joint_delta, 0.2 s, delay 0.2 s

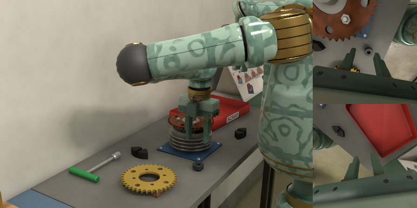R joints 86 72 -82 130 126 -113 35, 352 -302 1058, -1 0 -100, 86 -51 -1, 30. L joints 82 32 -104 126 98 -96 36, 312 101 933, 0 1 -100, -100 0 0, 46. Torso joints 390. Base. Camera -196 1081 1402, 53 -79 -32, -83 -56 0

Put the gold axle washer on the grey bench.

L608392557389674467482500 B500500500
